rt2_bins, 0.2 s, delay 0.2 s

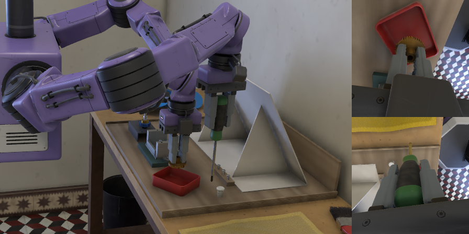R 453 -247 1074, 0 1 -100, -98 -20 0, 30. L 422 -79 915, 0 0 -100, -100 -6 0, 15. Base. Camera 29 -1315 1486, 28 90 -34, 96 -27 7

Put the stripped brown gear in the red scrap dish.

0 128 128 128 128 128 128 255 128 128 113 128 128 128 254 128 128 128
